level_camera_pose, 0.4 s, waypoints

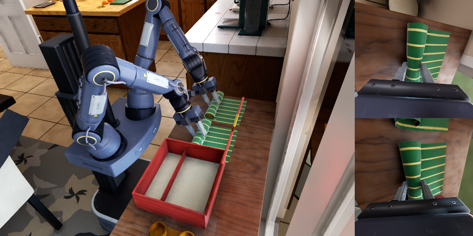R 24 687 757, 39 91 -16, 84 -42 -34, 37. L 110 687 970, 39 91 -15, 84 -42 -34, 37. Base. Camera 719, -6 62 78, 100 9 0
R506672439539591484584458466037 L527672493539591485584458466037 B500500500

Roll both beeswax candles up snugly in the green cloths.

R511671437486599506592515463034 L532671490486599506592516463033
